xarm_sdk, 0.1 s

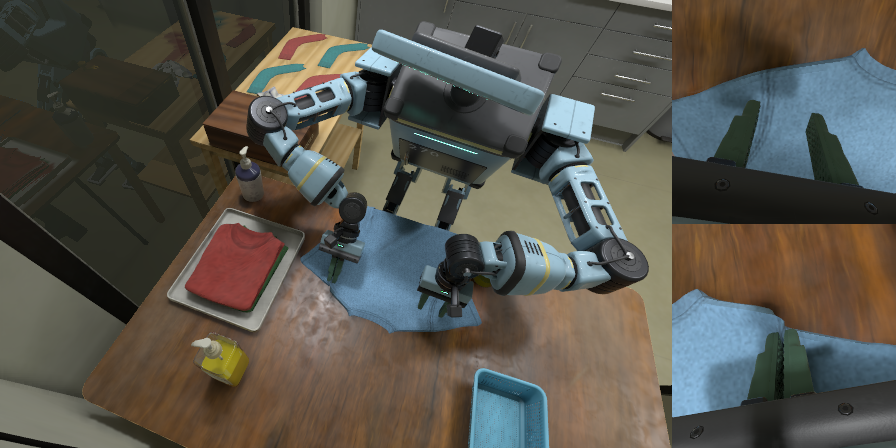R 548 -142 25, 61 4 -79, 8 -100 1, 3. L 534 123 73, 17 0 -98, 6 -100 1, 42. Base. Camera 924 11 871, -53 -22 -82, -43 90 4
right.set_servo_cartesian([547.8, -142.4, 25.0, 179.2, -37.7, 5.0])
right.set_gripper_position(25)
left.set_servo_cartesian([534.0, 123.4, 73.2, 179.4, -9.9, 3.7])
left.set_gripper_position(325)
base.move(0.0, 0.0, 0.0)

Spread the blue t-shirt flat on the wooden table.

right.set_servo_cartesian([547.8, -142.4, 24.7, 179.1, -37.7, 5.0])
right.set_gripper_position(0)
left.set_servo_cartesian([536.2, 135.3, 48.2, 179.3, -10.4, 3.4])
